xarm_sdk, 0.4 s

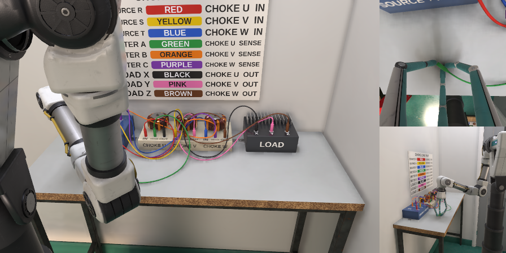R 441 -49 12, 6 6 -100, -72 -69 -9, 18, tips 0 -25 197, 8 8 199, -9 5 197. Base. Camera -383 -293 616, 86 -10 -50, -14 -99 -3
arm.set_servo_cartesian([441.1, -48.7, 12.1, -174.9, 0.2, -46.0])
arm.set_gripper_position(88)
arm.move_thumb(0.0, -25.1, 196.9)
arm.move_index(7.7, 7.9, 198.9)
arm.move_middle(-8.9, 5.1, 197.3)
base.move(0.0, 0.0, 0.0)

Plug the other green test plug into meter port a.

arm.set_servo_cartesian([439.7, -49.6, 14.3, -162.7, 0.1, -45.9])
arm.set_gripper_position(105)
arm.move_thumb(0.0, -30.3, 200.6)
arm.move_index(9.8, 4.4, 200.2)
arm.move_middle(-9.9, 5.1, 200.3)
base.move(0.1, 0.0, 0.0)
